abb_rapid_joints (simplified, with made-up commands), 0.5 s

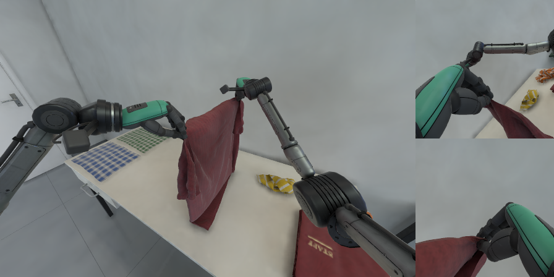R joints 62 9 -23 71 2 -53 23, 750 -141 1310, 65 0 -76, 76 1 65, 0, tips 14 34 123, 21 47 125, 3 47 125, -12 47 122, -28 49 109. L joints 35 49 -14 131 85 -57 -5, 406 71 1304, 30 -52 -80, -40 69 -60, 0, tips 14 -47 123, 23 -51 125, 4 -51 126, -12 -47 122, -27 -49 109. Torso joints 408. Base. Head 0 32. Camera 94 0 1489, 85 0 -53, 0 -100 0
T_ROB_R: MoveAbsJ [62.0,8.9,-23.3,71.4,2.4,-53.1,23.1], v10, fine, tool0;
T_ROB_R: g_MoveTo 0.0;
T_ROB_R: Set_thumb [14.3,34.5,123.5];
T_ROB_R: Set_index [20.9,47.0,124.5];
T_ROB_R: Set_middle [3.5,46.7,125.5];
T_ROB_R: Set_ring [-12.3,47.3,121.9];
T_ROB_R: Set_little [-27.9,49.5,109.2];
T_ROB_L: MoveAbsJ [34.7,49.1,-13.6,130.7,85.5,-57.3,-5.3], v10, fine, tool0;
T_ROB_L: g_MoveTo 0.0;
T_ROB_L: Set_thumb [14.1,-47.3,123.0];
T_ROB_L: Set_index [22.6,-51.4,125.3];
T_ROB_L: Set_middle [3.7,-50.8,126.2];
T_ROB_L: Set_ring [-12.4,-47.2,122.0];
T_ROB_L: Set_little [-27.2,-49.2,109.2];
Set_torso [407.9];
Set_base [0.0,0.0,0.0];
Set_head [0.0,31.5];

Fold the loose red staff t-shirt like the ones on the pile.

T_ROB_R: MoveAbsJ [62.2,6.8,-19.8,73.5,0.8,-54.9,20.1], v150, fine, tool0;
T_ROB_R: Set_thumb [19.4,66.9,107.9];
T_ROB_R: Set_index [18.6,28.5,115.4];
T_ROB_R: Set_middle [5.2,37.4,120.2];
T_ROB_R: Set_ring [-12.2,47.5,121.9];
T_ROB_R: Set_little [-27.8,50.2,109.2];
T_ROB_L: MoveAbsJ [36.8,50.1,-13.0,131.8,86.2,-57.6,-3.7], v150, fine, tool0;
T_ROB_L: Set_thumb [19.6,-77.4,105.4];
T_ROB_L: Set_index [19.2,-33.9,116.7];
T_ROB_L: Set_middle [4.9,-39.4,120.1];
T_ROB_L: Set_ring [-12.3,-47.4,121.8];
T_ROB_L: Set_little [-27.1,-49.2,109.2];
Set_torso [356.4];
Set_base [-0.1,-0.1,0.0];
